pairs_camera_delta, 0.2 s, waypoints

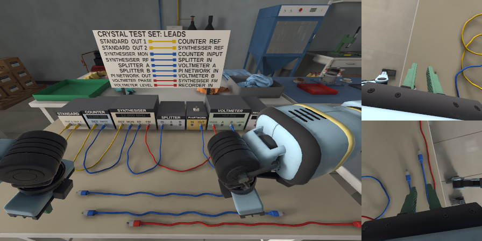R 176 215 341, 41 73 55, 1 60 -80, 24. L -342 216 337, -42 73 54, 1 -59 81, 24. Base. Head 0 37. Camera 445, 0 -80 -60

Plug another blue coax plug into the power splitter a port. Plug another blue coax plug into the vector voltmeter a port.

R: position x=+0 y=-1 z=+1 rotation rx=+0.0 ry=-0.3 rz=-0.1 | L: position x=+1 y=-1 z=+0 rotation rx=+0.2 ry=+0.2 rz=+0.1 | base forward=-1 left=-30 turn_left=+0.0 | head pan=+0.1 tilt=+0.1
